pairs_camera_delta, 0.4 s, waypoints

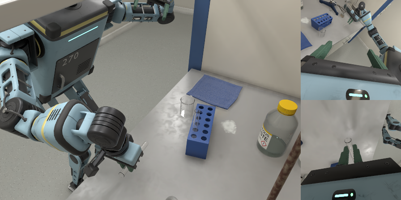R -65 187 732, 15 61 78, -89 -27 38, 15. L -1 -349 1014, -17 89 -43, -94 -28 -21, 110. Camera 672, -1 -79 -62

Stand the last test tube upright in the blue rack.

R: position x=+54 y=-94 z=-11 rotation rx=-23.1 ry=-8.8 rz=-2.5 grip=-15 | L: position x=+0 y=+0 z=+0
